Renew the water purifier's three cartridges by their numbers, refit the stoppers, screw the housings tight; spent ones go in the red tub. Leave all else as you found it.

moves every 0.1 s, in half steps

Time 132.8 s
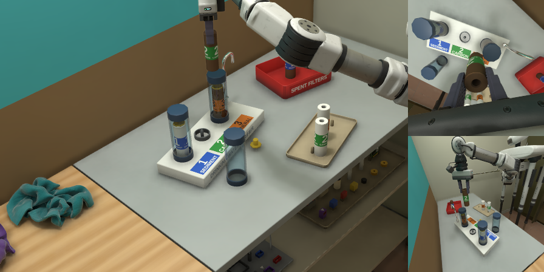C536 R492688628499600500500500600034e542658558

R577532571
R578536570
R579534572
R578534570501500497500
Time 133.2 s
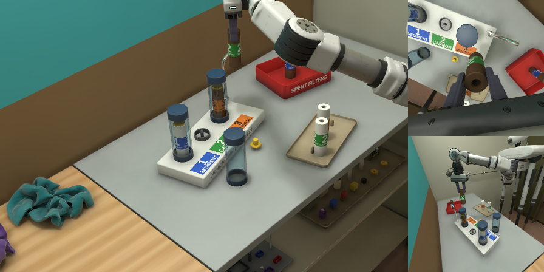C536 R509696643499600500500500600034e541659560

R577534571
R577536571
R578534570
R578534570
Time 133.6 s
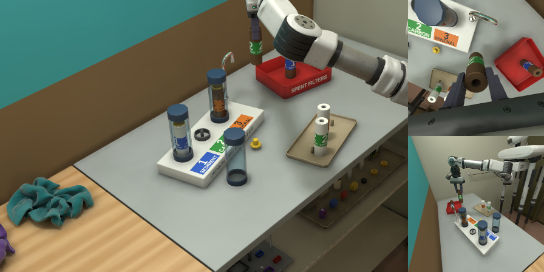C536 R526703658500600500500500600034e542660569

R578534570
R577536571e507518557
R576536569
R577534571
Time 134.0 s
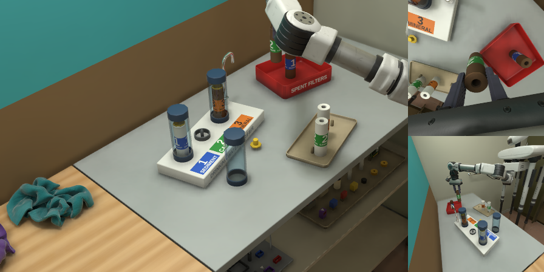C536 R540710670500600500500500600034e543664581

R578534570
R578534570
R578536570
R578534570
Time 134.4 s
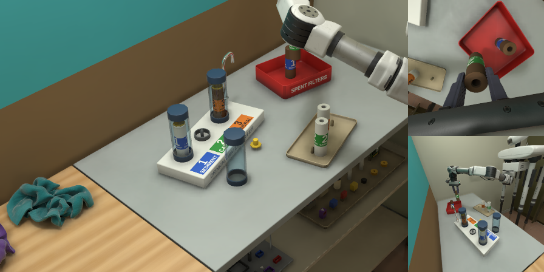C536 R559719687500600500500500600034e549667595

R575538567
R570550563
R563564558
R547582543
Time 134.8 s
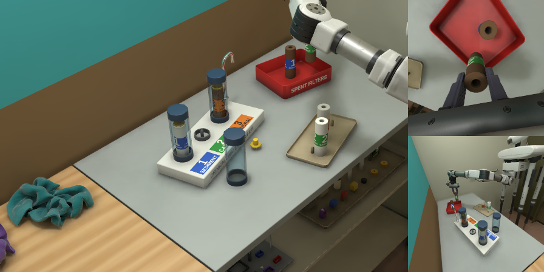C536 R574730699500600500500500600034e556672609

R531592529
R514586515
R505568506
R502544499
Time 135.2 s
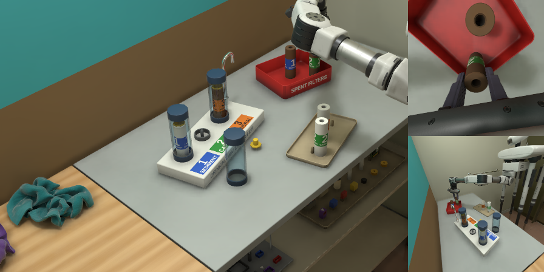C536 R577747702500600500500500600034e558681614

R502524499
hold
R500502500
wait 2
R500502500500500500520
hold
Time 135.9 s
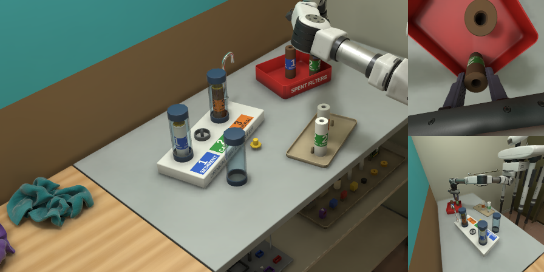C536 R577749702500600500500500600034e557682614

hold
hold
hold
hold
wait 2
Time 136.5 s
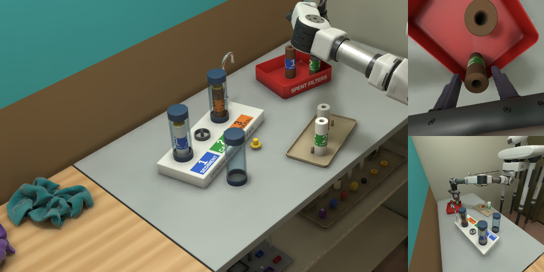C536 R577749702500600500500500600054e557682614

hold
hold
R500484500500496500500
R499464498500494500500
R498438492500488500500
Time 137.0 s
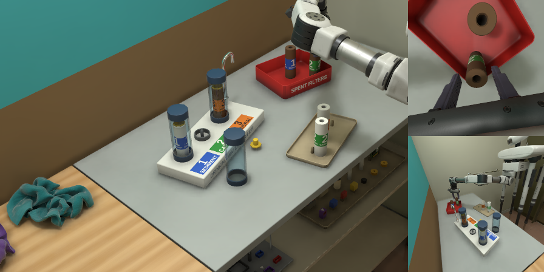C536 R577746702500600500498500600054e557680614

R498422483500484500500
R497430459500480500500
R494454431499480498500
R489480409499480498500
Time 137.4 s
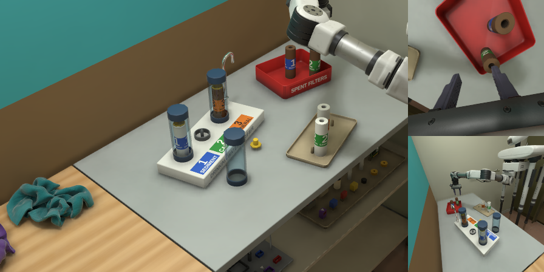C536 R576732691500600500483500598054e554672606

R488496398500480500500e451480408
R490504393500480500500
R491506390499482498500
R491506390499482498500e459510402
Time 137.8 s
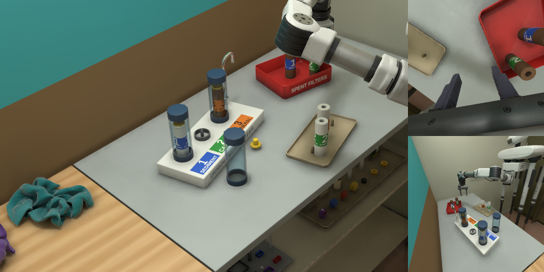C536 R573732672500600501471499596054e544667586

R488506389499480498500e462520400
R487506392500480500500e473508399
R489506391498480501500
R491504390497482499500
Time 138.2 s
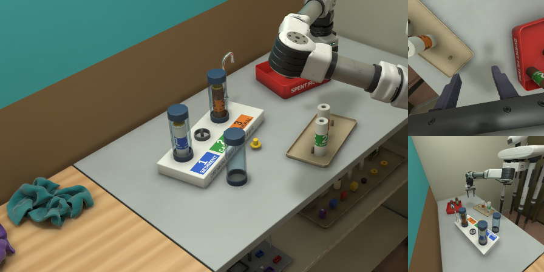C536 R571733646499600501455499590054e538668564

R488504389499482498500
R487506392499480498500
R489506391499480498500
R489504391498482501500
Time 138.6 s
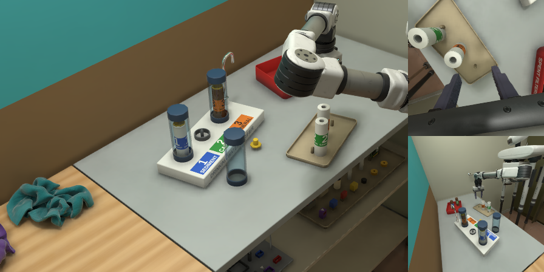C536 R568734623500600501443499582054e539667540

R489504391498482501500e529506382
R488506394497482499500
R490506402499482498500
R493504425500486500500
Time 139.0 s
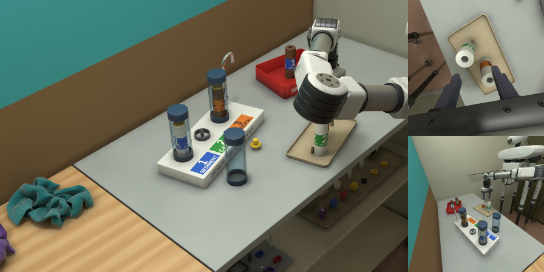C536 R566735601500600501433500574054e546669515

R496502453500492500500
R497500477
hold
R500500500
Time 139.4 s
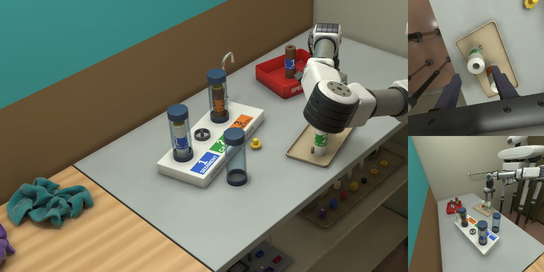C536 R565735597500600501432500573054e550669508

hold
R500502500
R497512499
R497526499
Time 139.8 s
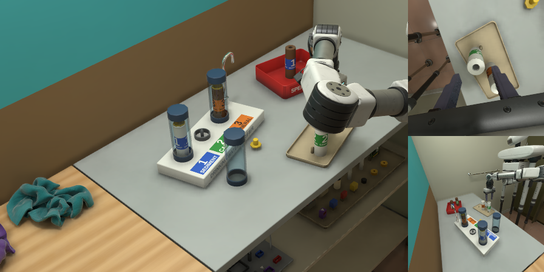C536 R565737597500600500432500573054e550670508

R497546499
R497560499
R499554498
R499536498498498501500
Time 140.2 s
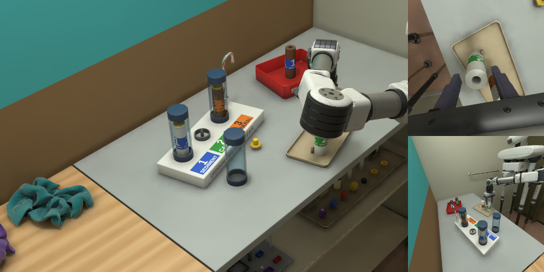C536 R565747597500600500432500573054e548674509

R500516500
R500504500500500500500
R500500500
hold
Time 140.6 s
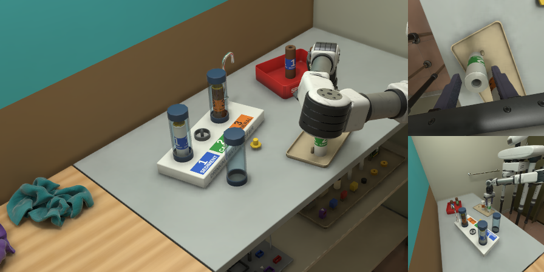C536 R565749597500600500431500573054e548674509

R500500500500500500460
R500500500500500500460
R500500500500500500460
R500500500500500500460
R500500500500500500466
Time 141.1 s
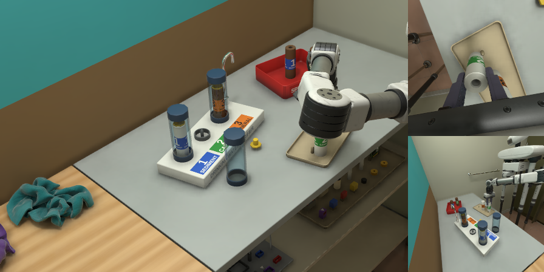C536 R565749597500600500431500573034e548674509

hold
R500496500
R500482500500496500500
R498464501500494500500e505490493
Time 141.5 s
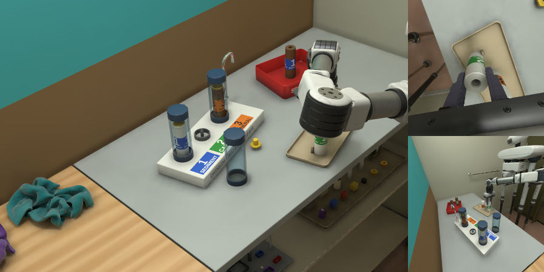C536 R565747597500600500431500572034e548674509

R496442500500488500500
R487426502500484500500
R462426508500480500500
R433438514500478500500
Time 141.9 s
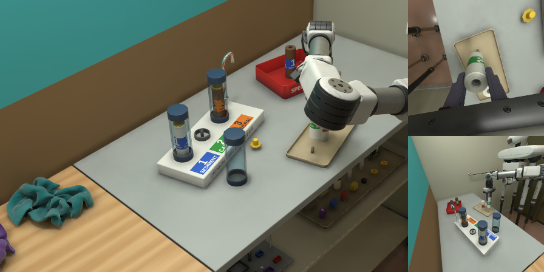C536 R559732598500600500422500562034e551668508

R409458520500478500500
R395474522500478500500
R389482525500478500500e481504528
R387482524501478502500e478506536
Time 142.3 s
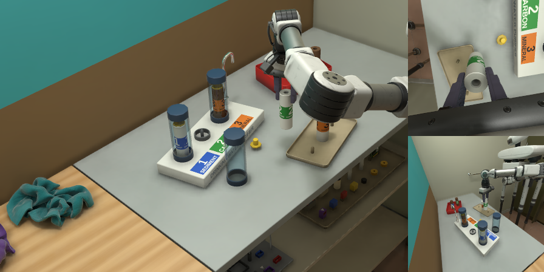C536 R537726603501600500413501549033e549666512

R387484524501478502500
R388484523501480502500
R389484525501480502500
R388484523499478503500
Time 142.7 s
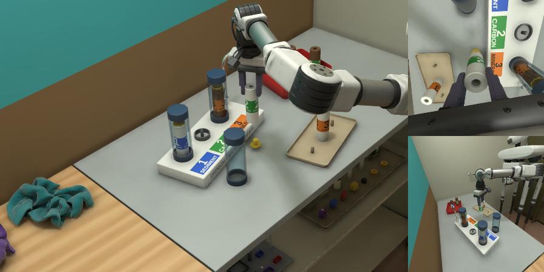C536 R517723608501600500407500537033e544667522

R388484523498478501500
R387484524500478500500
R388488526501478502500
R393496523501478502500
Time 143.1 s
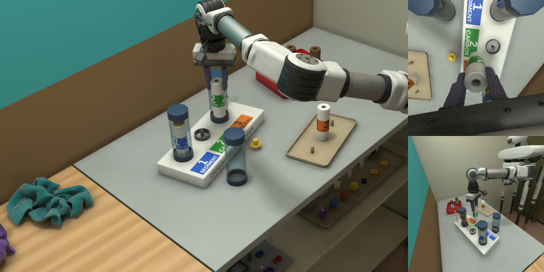C536 R490719614501600500402501519033e539668536

R413520520499478503500
R438544514499478503500
R463552507499484503500
R486546503501490502500
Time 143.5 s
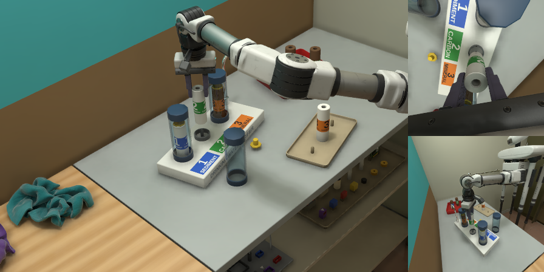C536 R479727617500600500400500506033e536673546

R498526501500494500500
R500508500500498500500
hold
R500500500
R500502500
